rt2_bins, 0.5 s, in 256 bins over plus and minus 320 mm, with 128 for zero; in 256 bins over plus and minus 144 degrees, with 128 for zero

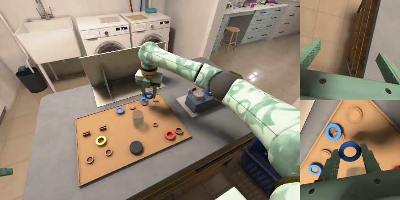R 602 -236 93, 1 0 -100, -64 -77 -1, 41. L 476 363 80, 42 0 -91, 0 -100 0, 110. Base. Head -25 44. Camera 161 -35 526, 65 -30 -70, -42 -91 0

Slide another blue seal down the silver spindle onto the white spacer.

0 110 78 148 128 128 116 178 128 128 128 128 128 128 0 128 128 128 128 128
